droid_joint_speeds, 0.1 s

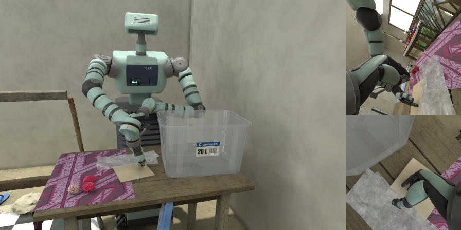R joints 85 28 -91 52 131 -77 52, 532 -69 643, -76 9 -64, 64 20 -74, 25, tips 13 12 105, 13 64 105, 6 37 63. L joints 46 24 -74 121 -3 -71 63, 392 -100 740, 53 -24 -81, -43 75 -50, 0, tips 12 -36 104, 18 -43 105, 4 -41 105. Torso joints 142. Camera 1529 -192 1109, -93 26 -24, 26 97 2

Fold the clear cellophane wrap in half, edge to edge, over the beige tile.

[-0.01, -0.19, -0.01, -0.33, 0.26, -0.26, 0.35, 0.74, 0.000, 0.000, 0.000, 0.000, 0.000, 0.000, 0.000, 0.000, 0.000, 0.00, 0.00, 0.00, 0.00, 0.00, 0.00, 0.00, 1.00, 0.000, 0.000, 0.000, 0.000, 0.000, 0.000, 0.000, 0.000, 0.000, 0.000]
